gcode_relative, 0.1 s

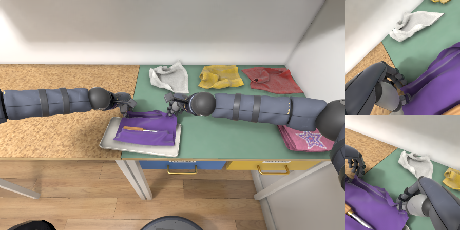R 555 52 864, -3 41 -91, 99 16 3, 0, tips 14 44 125, 22 54 127, 4 53 127, -13 47 122, -27 49 109. L 573 242 826, 1 -3 -100, -100 8 -2, 21, tips 15 -30 124, 21 -66 126, 4 -65 125, -12 -62 121, -28 -65 109. Base. Head 5 52. Camera 125 7 1401, 61 5 -79, 9 -100 0

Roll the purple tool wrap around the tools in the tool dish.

T2 G91 G1 X0.0 Y0.0 Z0.0 A0.0 B0.0 C0.0 S20.4
